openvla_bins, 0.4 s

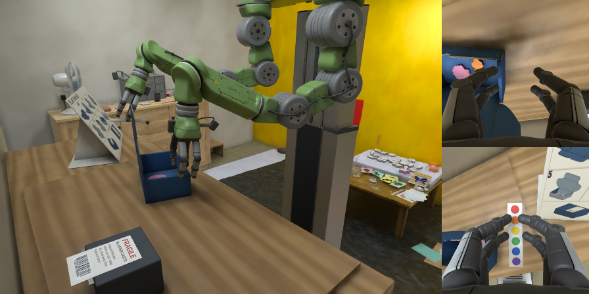R -359 -115 1045, -37 93 -2, -36 -12 92, 9, tips 19 -13 145, 18 12 144, -18 20 146, -18 -20 146. L -103 58 789, -10 95 29, 38 31 -87, 60, tips 18 38 147, 18 -38 147, -18 -38 147, -18 37 146. Base. Camera 442, -2 -94 -34

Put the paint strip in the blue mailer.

188 119 146 150 108 94 0 128 128 128 128 128 128 128 128 128 128 128 128 128 128 128 128 128 128 121 128 128 128 128 128 128 128 128 128 128 128 128 128 128 128
